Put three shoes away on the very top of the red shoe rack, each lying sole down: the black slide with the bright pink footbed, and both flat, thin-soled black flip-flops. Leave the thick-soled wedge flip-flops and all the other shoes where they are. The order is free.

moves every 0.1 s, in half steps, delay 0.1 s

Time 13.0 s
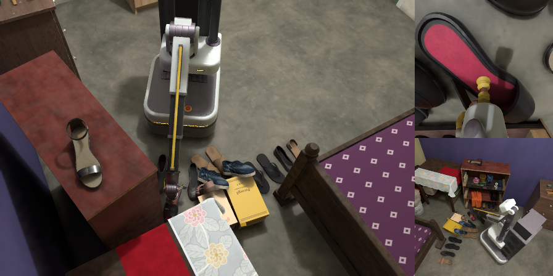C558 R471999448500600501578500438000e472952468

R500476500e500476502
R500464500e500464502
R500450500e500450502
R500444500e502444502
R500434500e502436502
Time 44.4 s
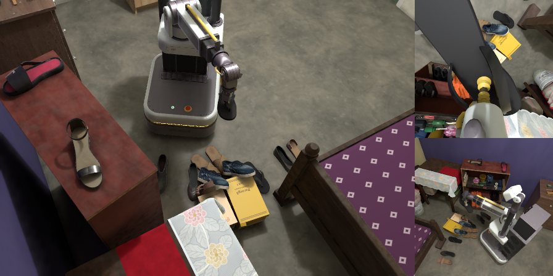C558 R534823497502600495594497466000e526781522

R406428491496526500500
R406428491494524499500
R404428491494524499500
R404428491496524500500
R404430491498524500500
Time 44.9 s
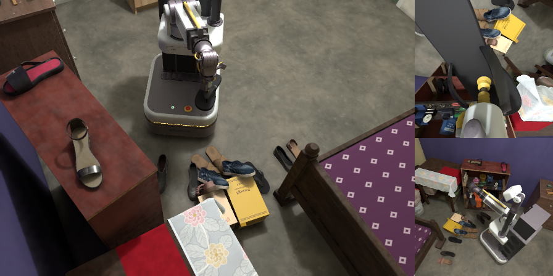C558 R510805495501599490584494446000e506766523

R404428491496524500500
R404430491496524500500
R403430489498524500500
R401434487498522500500
R401436487498520502500
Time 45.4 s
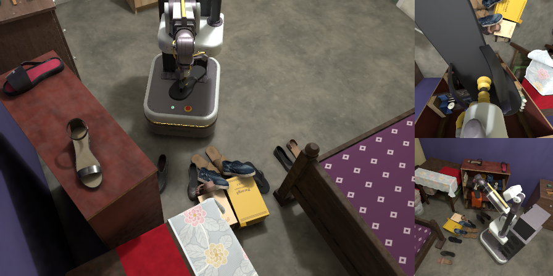C558 R486787492500599487571491430000e487752521

R401438487500520502500
R399440485500520500500
R395444482500518500500
R395446482498518502500
R395450480500516502500
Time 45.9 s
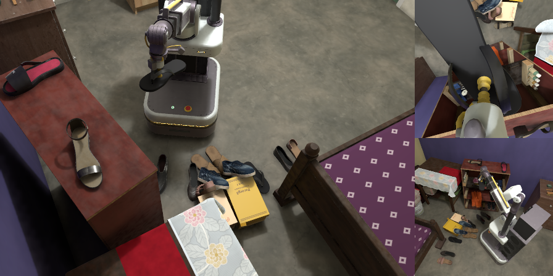C558 R460772489498599487558490419000e467738517

R393452480500514502500
R390456476500512500500
R390458476500512500500
R388464473500510502500
R388470473500510502500
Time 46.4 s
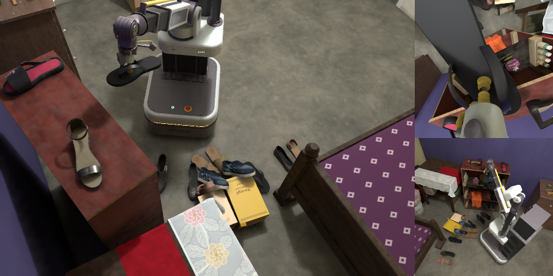C558 R433761483496599487549490413000e444727510

R386476469500508502500
R389480467
R389486465502502502500
R387492465
R387498463506502501500
